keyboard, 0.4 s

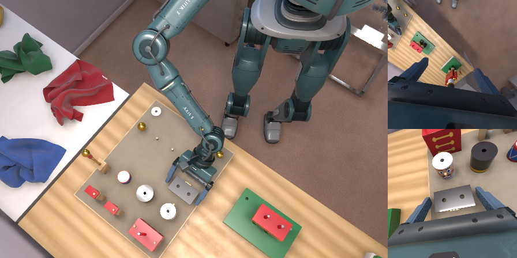R -36 979 149, -42 71 -57, -80 0 60, 106. L 486 452 122, 0 100 0, 99 0 -10, 110. Base. Camera 1767, 0 94 34, 100 0 0

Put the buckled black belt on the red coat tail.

R> f1 i1 x27
